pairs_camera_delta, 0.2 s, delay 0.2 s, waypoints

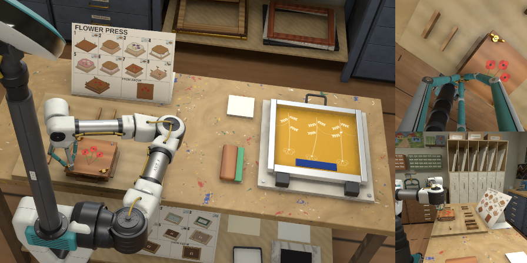R -471 121 1942, -5 63 78, 100 4 4, 12, tips 0 -9 200, 11 7 200, -12 8 200. Base. Camera 1695, 6 -62 -78

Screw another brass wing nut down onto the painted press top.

position x=-4 y=-4 z=-1 rotation rx=-1.7 ry=+18.0 rz=+22.8 grip=+7 thumb thumb_x=+0 thumb_y=-3 thumb_z=+0 index index_x=+3 index_y=+2 index_z=+0 middle middle_x=-2 middle_y=+1 middle_z=+0 | base forward=-1 left=+0 turn_left=+0.0
